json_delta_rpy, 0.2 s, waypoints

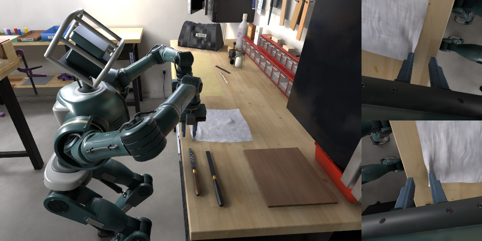R 398 -104 27, 0 12 -99, 100 1 0, 28. L 398 101 28, 0 -12 -99, -100 1 -1, 28. Base. Camera 318 -839 564, 5 84 -55, 100 -7 0

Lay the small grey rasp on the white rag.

{"right": {"position": {"x": -7.2, "y": -18.2, "z": 22.3}, "rotation": {"roll": -0.1, "pitch": 0.2, "yaw": 0.0}}, "left": {"position": {"x": -4.2, "y": 10.6, "z": 24.4}, "rotation": {"roll": -0.4, "pitch": 0.6, "yaw": -0.3}}, "base": {"forward": -0.1, "left": -0.1, "turn_left": 0.0}}
